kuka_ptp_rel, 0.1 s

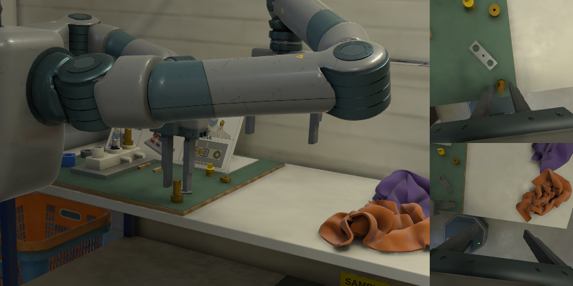R joints 116 78 -91 124 -71 107 -131, 417 -434 220, 0 0 -100, 0 -100 0, 128. L joints 97 -6 -98 99 -84 80 -77, 449 -167 55, 0 0 -100, 0 -100 0, 42. Torso joints 546. Base. Camera -775 -967 495, 84 49 -23, 51 -86 4

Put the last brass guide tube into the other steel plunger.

L: PTP_REL {A1 -0.01, A2 -0.05, A3 -0.01, A4 -0.08, A5 0.04, A6 0.04, A7 -0.04}
L: GRIP(2.1)
